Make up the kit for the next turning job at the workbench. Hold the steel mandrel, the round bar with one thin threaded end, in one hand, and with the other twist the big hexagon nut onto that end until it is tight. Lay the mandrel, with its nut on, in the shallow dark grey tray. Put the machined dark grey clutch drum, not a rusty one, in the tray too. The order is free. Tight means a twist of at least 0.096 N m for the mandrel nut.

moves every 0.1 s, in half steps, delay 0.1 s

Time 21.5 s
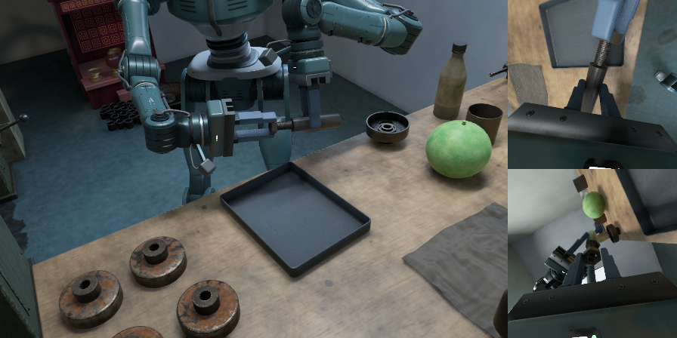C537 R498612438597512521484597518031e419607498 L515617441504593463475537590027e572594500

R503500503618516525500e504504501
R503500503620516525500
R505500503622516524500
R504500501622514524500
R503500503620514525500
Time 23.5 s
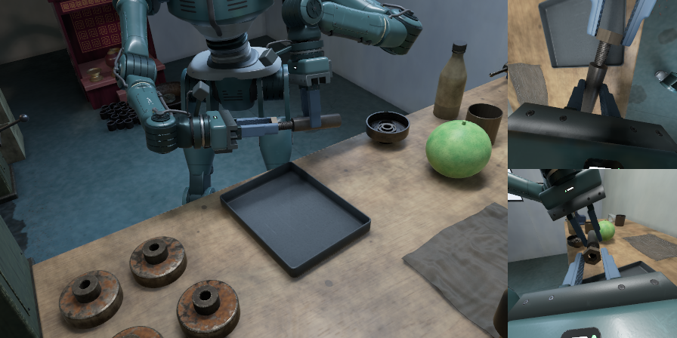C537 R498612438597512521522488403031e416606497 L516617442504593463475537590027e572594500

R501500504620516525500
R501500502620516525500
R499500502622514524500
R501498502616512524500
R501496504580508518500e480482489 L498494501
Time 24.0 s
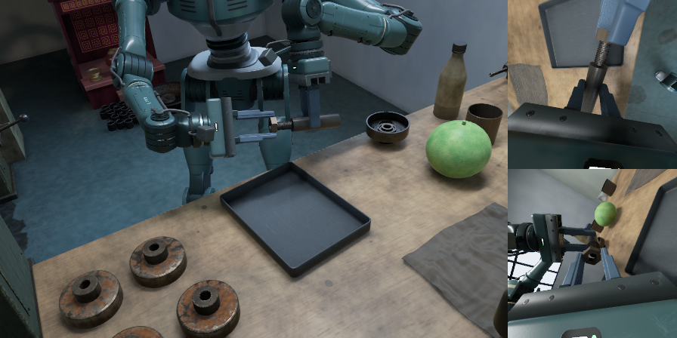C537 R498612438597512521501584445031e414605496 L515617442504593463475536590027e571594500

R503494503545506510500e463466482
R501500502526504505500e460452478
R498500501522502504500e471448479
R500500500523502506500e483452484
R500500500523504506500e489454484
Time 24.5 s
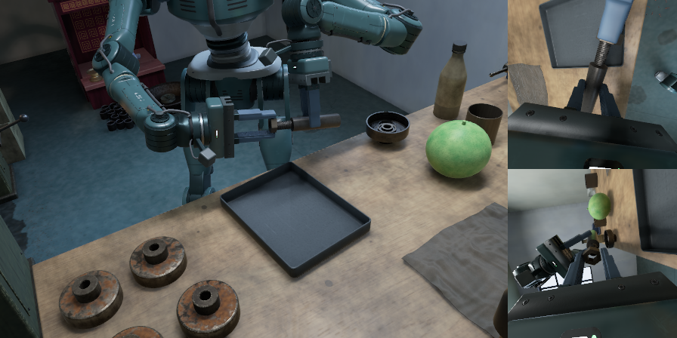C537 R498612439597512522489599491031e407593491 L515617442503593463475537590027e571594500

R500500500522504504500e494454487
R501500502522502504500e503456489
R501498502522502504500e507456489
R501498502523502506500e514458490
R498498501518502503500e511468495
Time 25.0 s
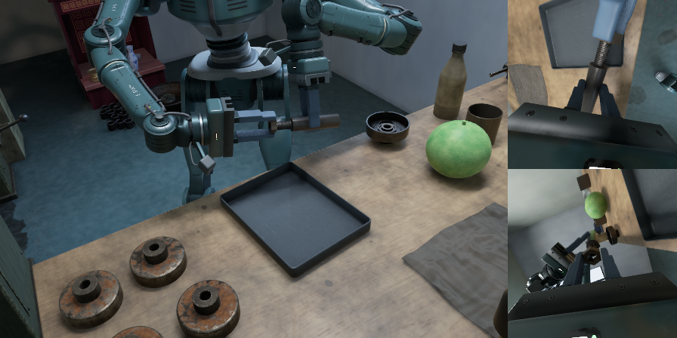C537 R498612439597512521485598512031e407582488 L515617441503593463475537590027e571594500

R500500500509502502500
R500500500
hold
hold
hold
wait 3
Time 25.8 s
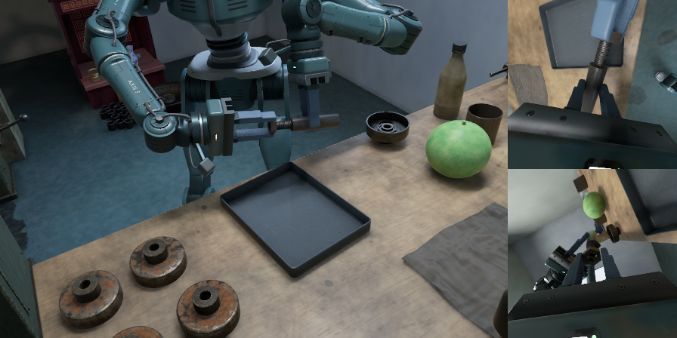C537 R498612439597513521483597518031e408580488 L515617442503593463475537590027e571594500

R496500501477496494500
R494498500451494489500
R494498500420490484500
R498498501398488478500
R500500500386486475500
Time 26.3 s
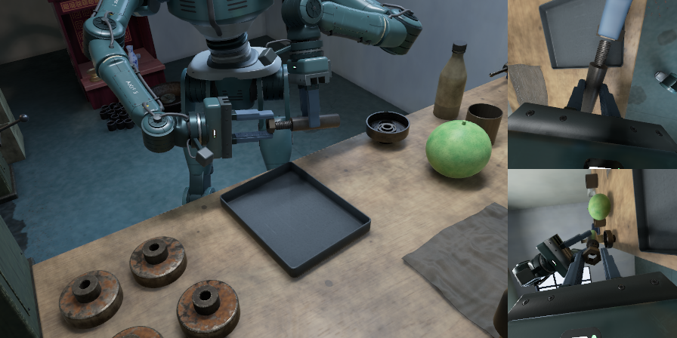C537 R497612439597513521493597475031e407581488 L515617442503593463475537590027e571594500

R500500500384486476500
R498500501384486476500
R500498500384484476500
R500498500384484476500
R501498502384486476500e494506502
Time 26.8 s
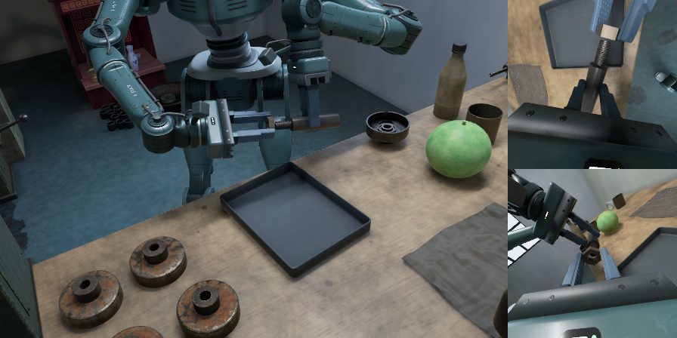C537 R497612438597513522520515403031e406586489 L515617441503593463475537590027e571594500

R499500502384486476500
R500498500384486476500
R500500500384486476500
R500500500384486476500
R498500501384484476500
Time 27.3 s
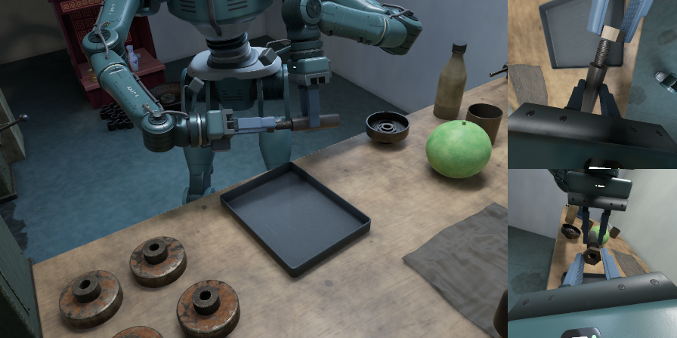C537 R497612438597513521523421444031e405589490 L515617442503593463475537590027e571594500

R500498500384484476500
R500498500384486474500
R500498500384486474500
R498500501384486476500
R501500502384484476500e505506503
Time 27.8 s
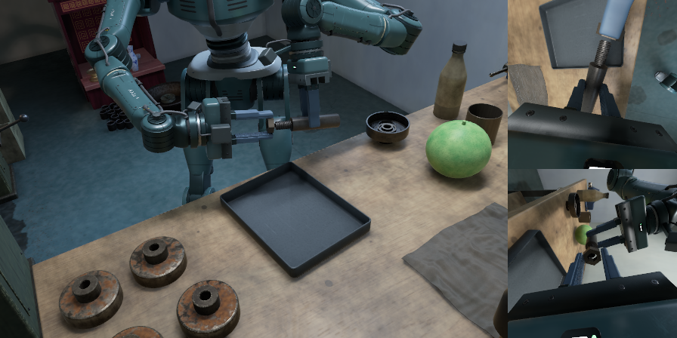C537 R497612438597512521502410544031e405593491 L515617442503593463475537590027e571594500

R501498502384484476500
R501498502384486476500
R500500500384486476500
R500500500384484476500
R500498500384484476500
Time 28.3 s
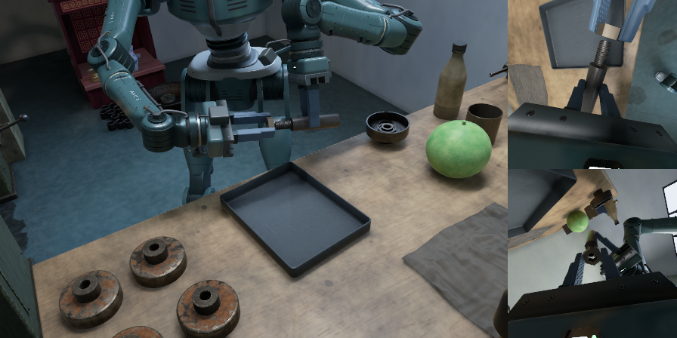C537 R497612438597513521479496598031e407595492 L515617442503593463475537590027e571594500

R501500502384486476500
R498500501384486476500
R498498501384484476500
R500498500384484476500
R501498502393486476500
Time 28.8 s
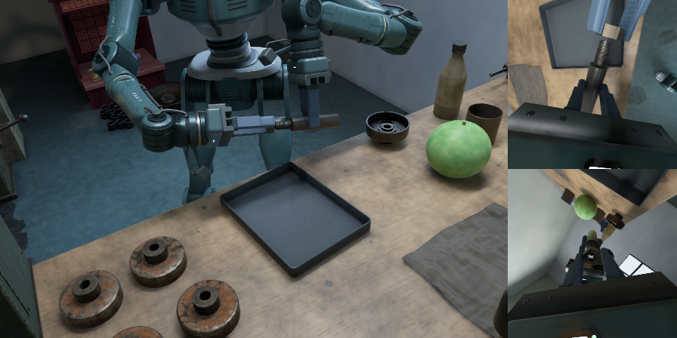C537 R497612438597513521478586547031e408598493 L515617442503593463475537590027e571594500

R500498500431492485500
R500500500473496493500
hold
R501498502
hold
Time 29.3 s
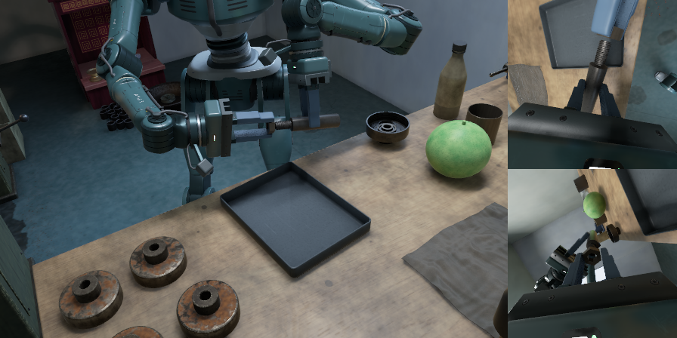C537 R497611438597512521484597518031e409599493 L515617441503593463475537590027e571594500

hold
R502502499
R504502499
R506500500
R507498502
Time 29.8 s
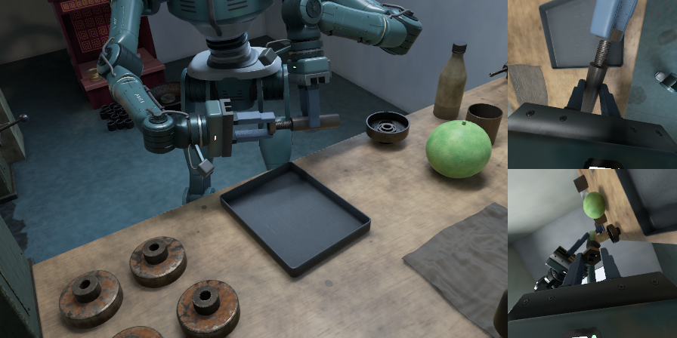C537 R497612438597512521484597518031e409599493 L515617442503593463475537590027e571594500

R505498503
R505500503
R505500503500500500500
hold
hold
R503498503549506511500e494490495
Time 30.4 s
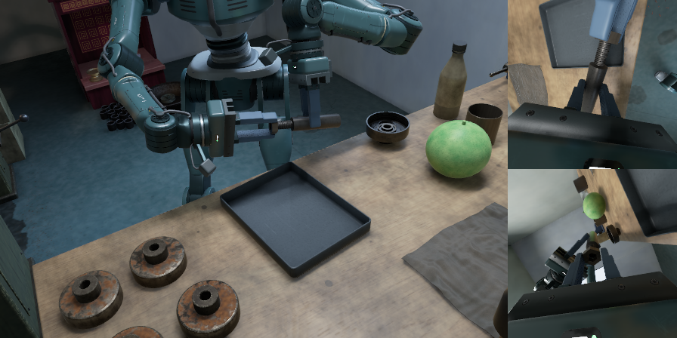C537 R498612438597513521483597518031e410599493 L515617442503593463475537590027e572594500

R503498503597512519500
R503498503618514525500
R505498503620514525500
R505498503620514525500
R503498503622516524500
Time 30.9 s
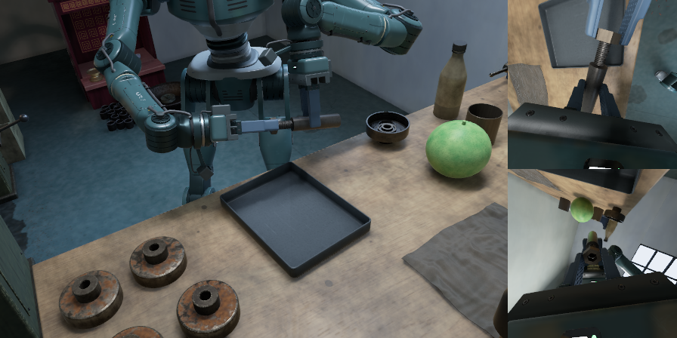C537 R498612438597513522475544586031e409596492 L515617442504593463476537590027e572594500

R503498503622516524500
R503498503622516524500
R505498503622516524500
R505496503620516525500
R505496503620516525500 L498494499499498502500
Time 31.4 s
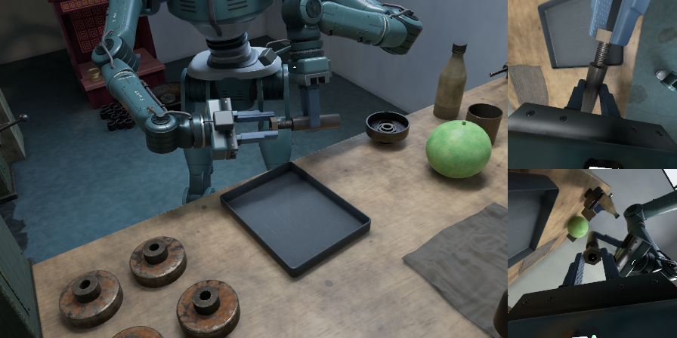C537 R498612438597513522493430571031e409593491 L515617442503593463477537590027e572594500

R505498503622516524500e497486497
R505498503622518524500
R504498501620516525500 L498496499
R505498503620516525500
R507498502622516524500
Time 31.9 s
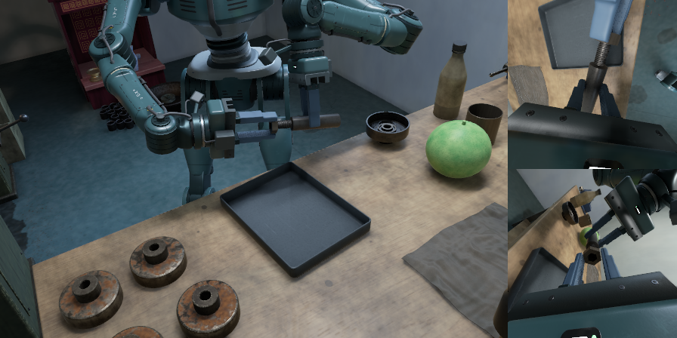C537 R498612438597512522516403482031e408591490 L515617442503593463477537590027e572594500

R505496503622516524500 L498496501
R505496503620516525500
R505496503620516525500
R507496502622516524500
R504496501623516526500
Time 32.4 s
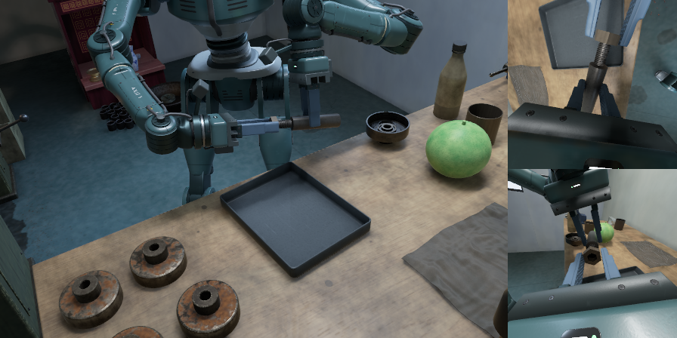C537 R498612438597512522524477406031e408588489 L515616442503593463477537590027e572594501

R502496501621516527500e498478494
R502496501620516525500
R501498502620516525500
R500496500622516524500
R500496500620516525500
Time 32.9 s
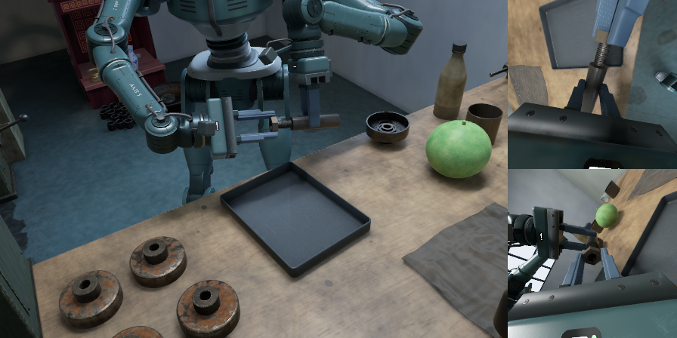C537 R498612438597512521504577436031e408584488 L515616442502593463476537590027e572594501

R498496501614514525500
R498496499607514523500e505480496
R498498499575510515500
hold
R498498499506502500500
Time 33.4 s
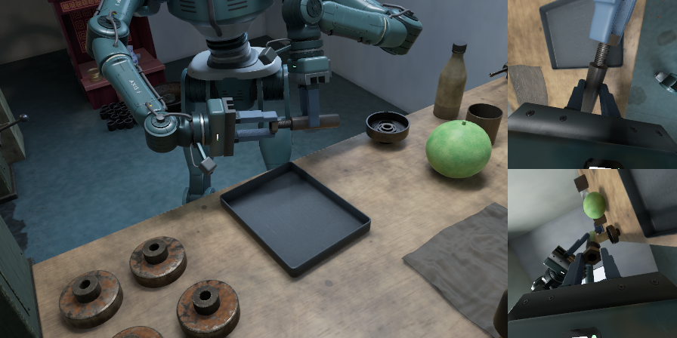C537 R498612438597513521483597517031e409580488 L515616442503593463475537590027e572594500

hold
hold
R498498501
R500498500499500498514
hold
R501500502
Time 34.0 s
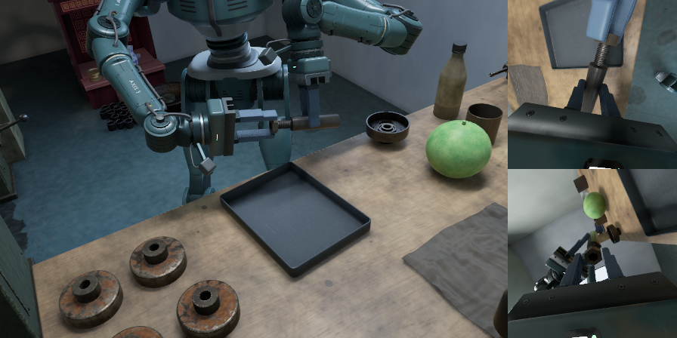C537 R498611438597512521484597518045e409580488 L515617442503593463475536590027e572594500

hold
hold
hold
R501500502452494491500
R501502502404488480500
R500502500382486475500e500508500
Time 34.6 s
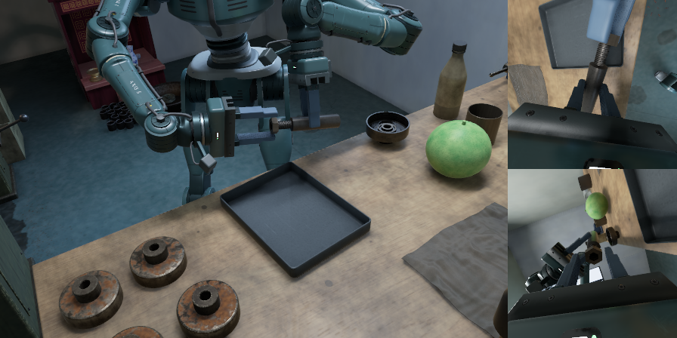C537 R498612438597513521488599495045e408581488 L515617442503593463476537590027e571594500

R500502500379486473500
R501500502380484475500
R499500502380484475500
R498500501380486475500
R498502501380486475500
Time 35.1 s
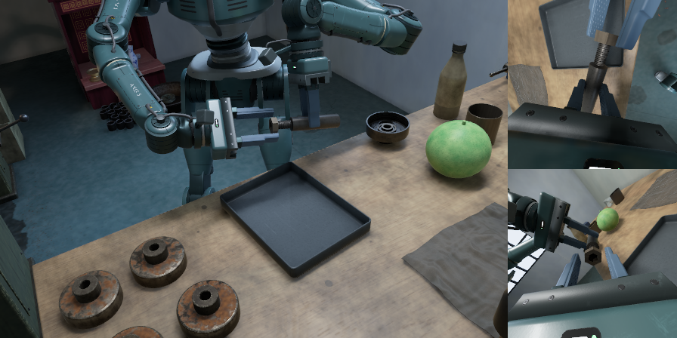C537 R498612438597512521517531406045e407585488 L515617442503593463476537590027e571594500

R500500500380486475500
R500500500380486475500
R501500502382484475500
R498500501382484475500
R501500502379484473500
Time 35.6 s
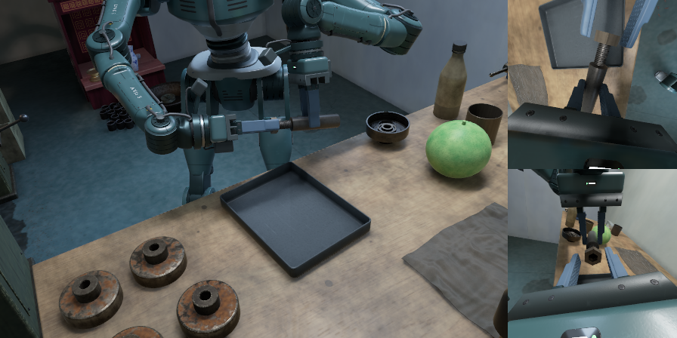C537 R498612438597512522524437426045e407588489 L515617442503593463476537590027e572594500

R500500500379486473500
R500498500380486475500e499506502
R500498500380486475500
R500498500380486475500
R501502502382484475500
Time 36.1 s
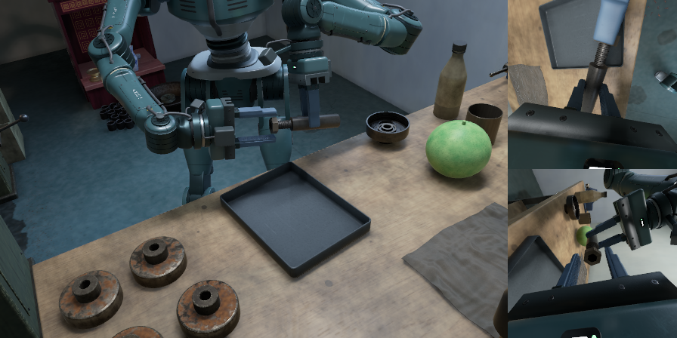C537 R498612438597512522504407537045e408592490 L515617442503593463476537590027e571594500

R499500502382484475500
R501500502379484473500
R500498500379486473500
R500500500380486475500
R498500501380486475500e498504499
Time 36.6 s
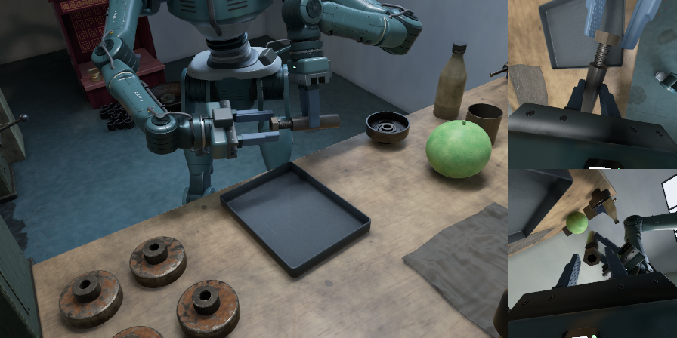C537 R498612438597513522480491597045e408595491 L515617442503593463476537590027e572594500

R501500502380484475500
R501500502380484475500
R501498502382484475500
R500500500381484473500
R500500500388486475479
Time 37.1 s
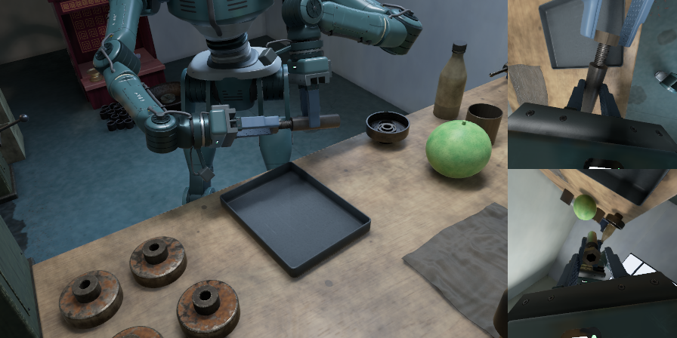C537 R498612438597513521477578557045e409596492 L515617442503593463476537590027e572594500

R499500502429492486500
R498498501472498496500
hold
R500502500500500500500
hold
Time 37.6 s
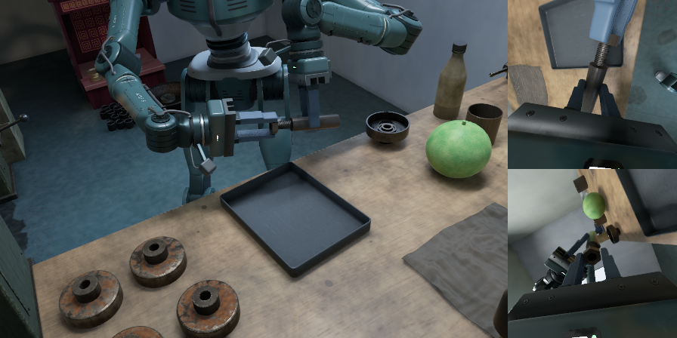C537 R498612438597513521484597518032e409598493 L515617442503593463476537590027e572594500

R498500501509500502500
R498500501549506511490
R501500502592512521500
R501500502614514525500
R501500502618514525500
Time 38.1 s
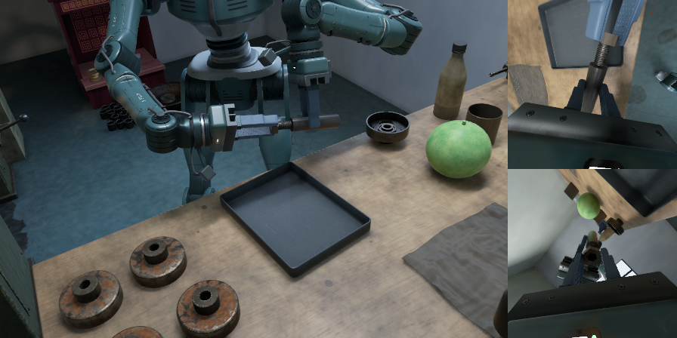C537 R498612438597513521477578559031e409597492 L515617442503593463476536590027e571594500

R500500500620514525500
R499500502620514525500
R499500502620514525500e494484495
R499500502620514525500
R501500502620514525500
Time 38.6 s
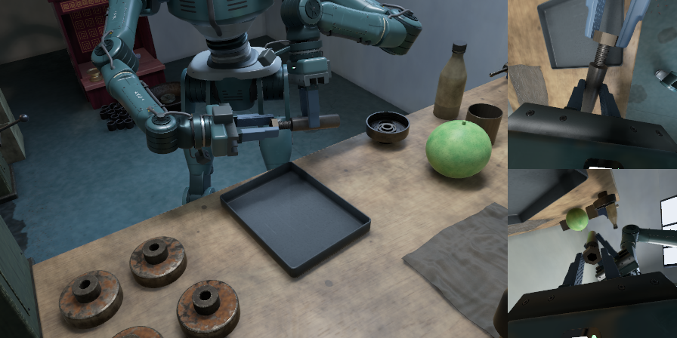C537 R498612438597512522481478596031e408594491 L515617442504593464477536590027e571594500

R501500502620514525500
R501498502620516525500
R501498502620516525500
R501498502620514525500
R501500502620514525500
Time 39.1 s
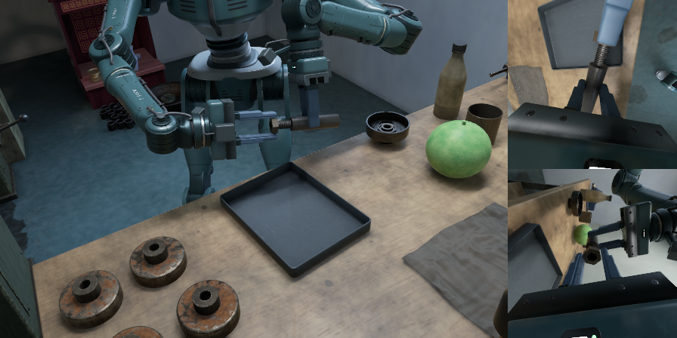C537 R498612438597512522509401514031e408591490 L515617442503593463477537590027e571594500

R501498502620516525500
R501498504620516525500
R501498502620516525500e494482495
R502498501620516525500
R502498501618516525500
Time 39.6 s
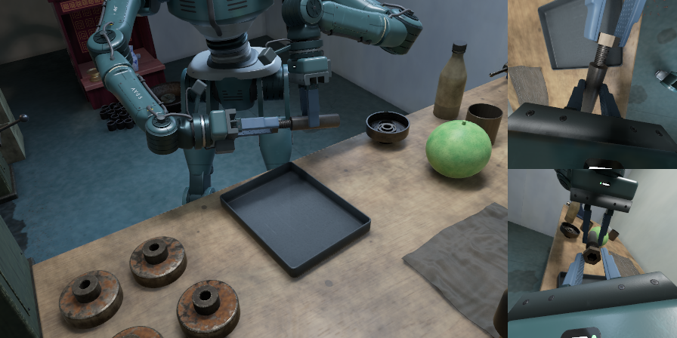C537 R499612438597512522525447419031e408587489 L515616442503593463477537590027e572594500

R502498501618516525500
R501498502620516525500
R502498501620516525500
R502500501620516525500
R502498501620516525500
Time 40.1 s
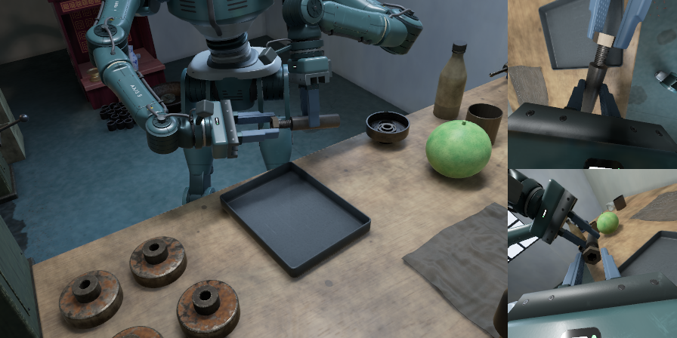C537 R499612439597512521512553416031e408584488 L515616442502593463476537590027e572594501

R502498501618516525500
R501498502618514525500
R502500501620514525500e508482500
R502500501611514523514
R501500502572508516500
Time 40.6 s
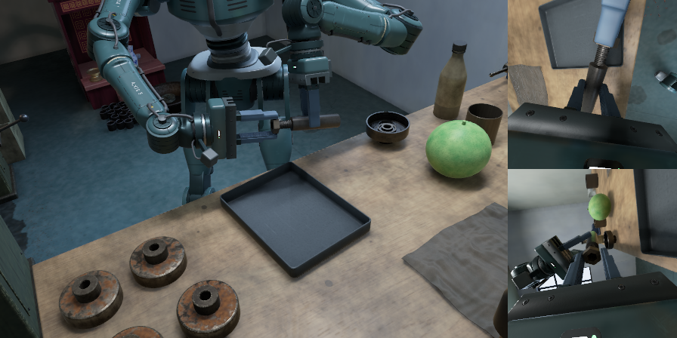C537 R499612439597512521486599506032e409581488 L515617442503593463476537590027e572594500

R500498500529504506500
R498500499
hold
hold
hold
R500500500451494489500
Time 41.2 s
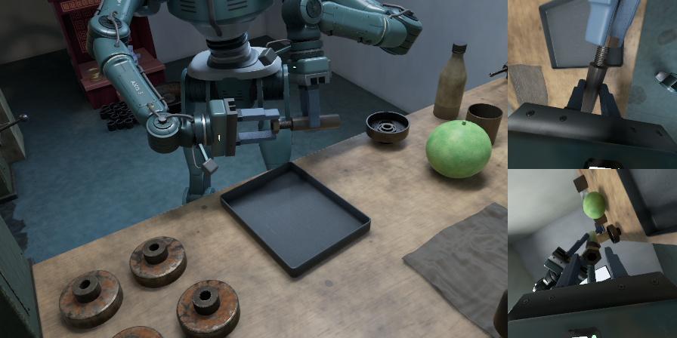C537 R499612439597512521484597519045e409580488 L515617441503593463475537590027e571594500

R500500500402488479500
R500500500382486475500
R498498501380486475500
R501500502380486475500
R500500500380486475500
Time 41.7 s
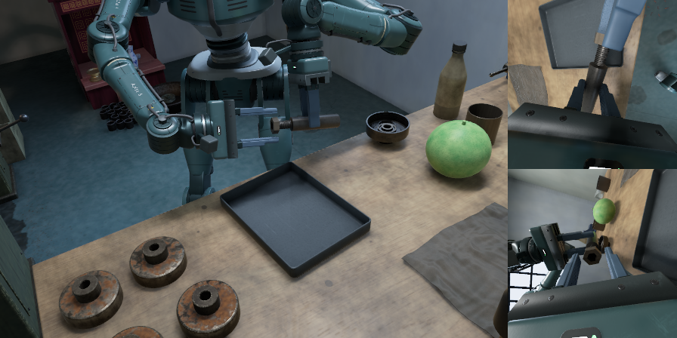C537 R499612439597512521502583444045e408583488 L515617442503593463476537590027e571594500

R500500500380484475500e503508503
R498500501380484475500
R501498502380486475500
R500500500380486475500
R500500500380486475500
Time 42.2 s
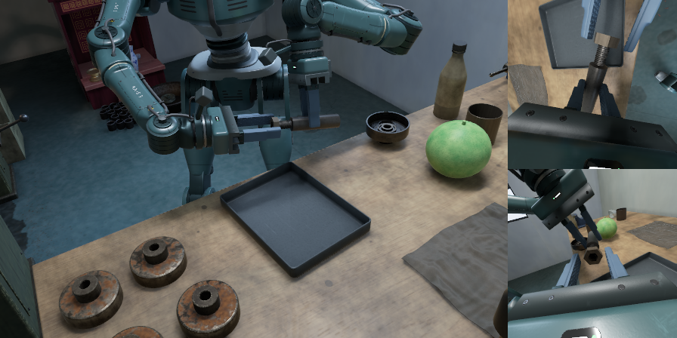C537 R499612439597512521523476406045e407587489 L515617442503593463476537590027e572594500

R500500500380484475500
R499500502380484475500
R501498502381484473500
R500498500381486473500
R500500500380486475500e501506502
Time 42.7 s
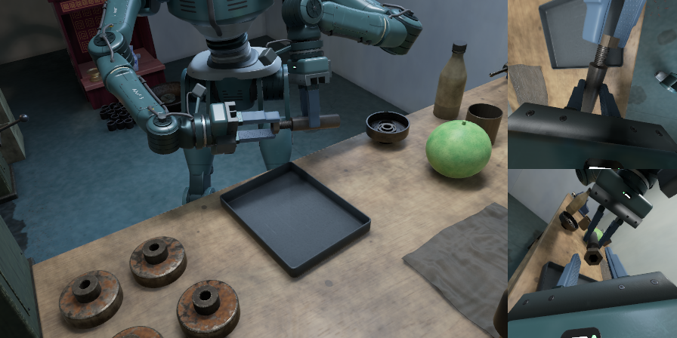C537 R499612439597512522518406472045e408590490 L515617442503593463476537590027e572594500

R498500501380486475500
R501500502380486475500
R501502502380484475500
R500500500380484475500
R500498500381484473500
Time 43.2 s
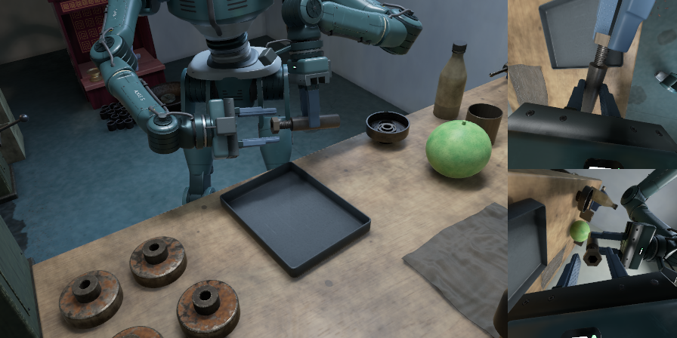C537 R499613439597513522493431572045e408593491 L515617441503593463476537590027e572594500

R501498502381484473500
R499500502380486475500
R498500501380486475500
R498500501379486473500e498506501
R502498501379484473500
